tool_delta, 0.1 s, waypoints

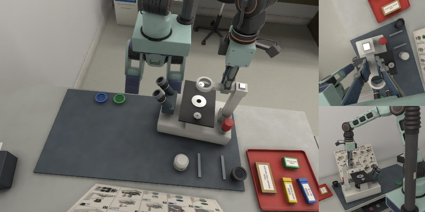R 241 495 426, 9 100 -2, -20 0 -98, 23. Base. Camera 767, 4 83 56, 100 -5 0

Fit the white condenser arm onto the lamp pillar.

R500500500500500502519 B500500500
